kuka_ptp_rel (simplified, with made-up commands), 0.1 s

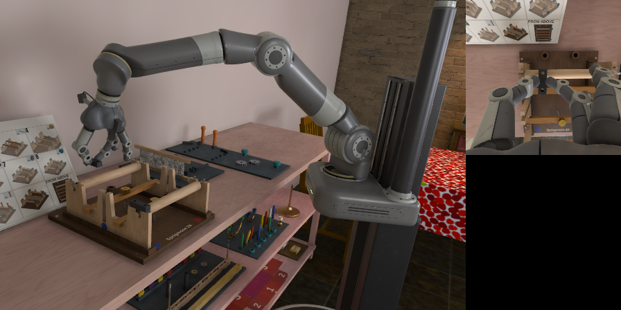R joints -24 45 -11 59 -28 74 120, 797 173 190, 29 -17 -94, -51 -86 0, 11, tips 0 -20 176, 30 95 177, 0 14 178, -30 94 176. Torso joints 720. Base. Camera 374 1137 543, 4 -95 -30, -99 -6 9

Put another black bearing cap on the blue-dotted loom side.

PTP_REL {A1 -0.38, A2 2.88, A3 0.08, A4 -4.61, A5 -0.40, A6 1.85, A7 -1.03}
GRIP(0.1)
SET_thumb({thumb_x 0.0, thumb_y 2.6, thumb_z -2.0})
SET_middle({middle_x 0.0, middle_y -3.6, middle_z -3.1})
